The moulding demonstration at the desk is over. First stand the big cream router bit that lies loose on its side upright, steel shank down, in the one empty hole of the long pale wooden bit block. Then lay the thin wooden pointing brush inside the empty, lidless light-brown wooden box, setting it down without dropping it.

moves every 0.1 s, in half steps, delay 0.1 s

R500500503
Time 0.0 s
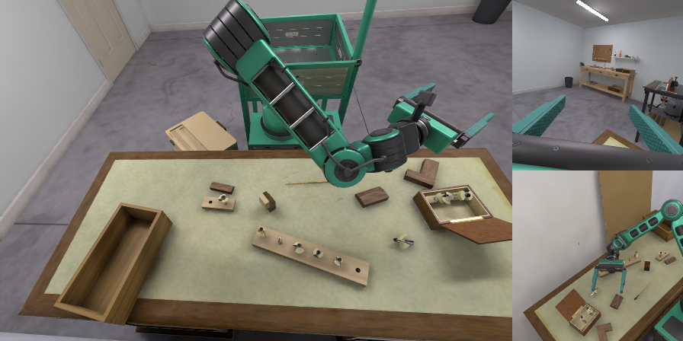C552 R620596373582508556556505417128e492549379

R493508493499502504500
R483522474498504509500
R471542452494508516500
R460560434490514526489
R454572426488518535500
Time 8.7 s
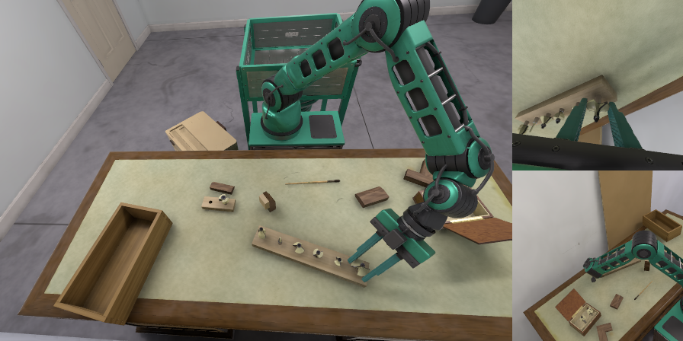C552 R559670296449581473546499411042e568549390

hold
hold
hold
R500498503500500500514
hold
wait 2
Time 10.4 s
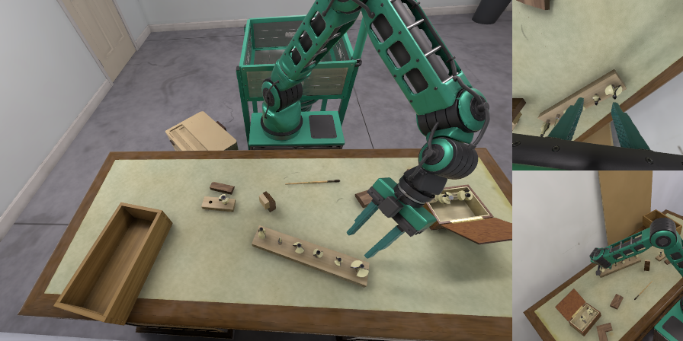C552 R559652310462589476540492409056e555535403

R467496621510518456492
R467500623513520453500
R468502619516520452496
R468502622516522452500
R471508619518520457497
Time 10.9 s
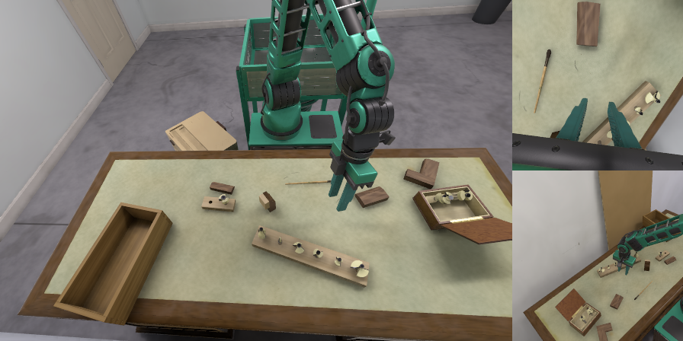C552 R551652341497599487520488403041e528520429

R469514621519518458500
R472528612518516462500
R478542599517514469500
R484546577512510478500
R488542552508506488500
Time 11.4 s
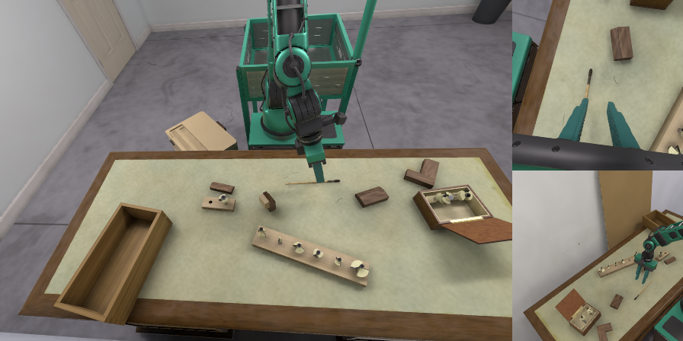C552 R544659369527596498502498400038e520517445

R496528529504502496497
hold
R499500504
hold
hold
hold
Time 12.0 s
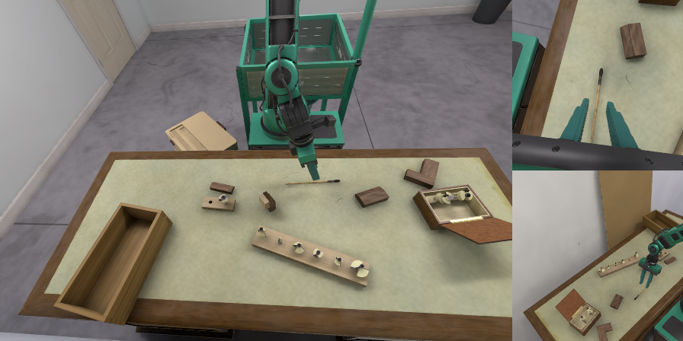C552 R543664374531595500501500400035e519518442

hold
R506522503
R511544502500500500491
R514552502
R516546503500500500489
R510534504
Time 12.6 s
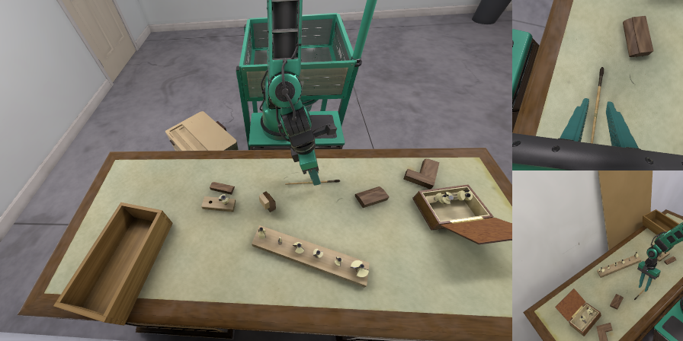C552 R545673374531595500501500400025e519519434

R504518504500500500500e480514439
R501508501e461514451
R503504500e452514454
R503502500e448514456
R501502501500500500500e441516458
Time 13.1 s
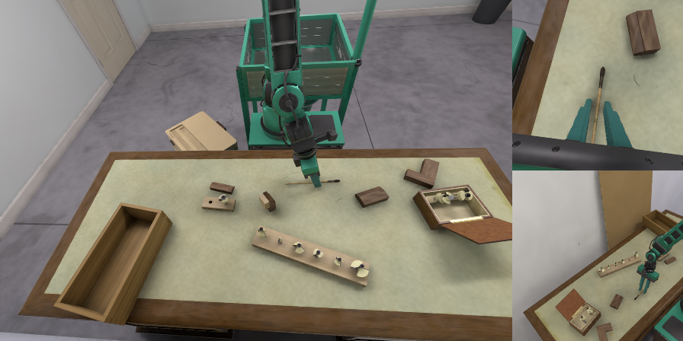C552 R547678374531595501501501400024e514521426

R501498501e434518459
R501498501499500499476e440518462
hold
R500496503
hold
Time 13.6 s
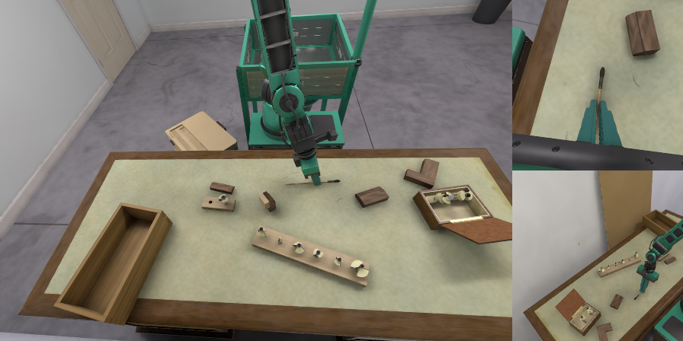C552 R547678374531595500501500400005e506521426

R500492503
R500476503
R500456503
R500440503
R499438501
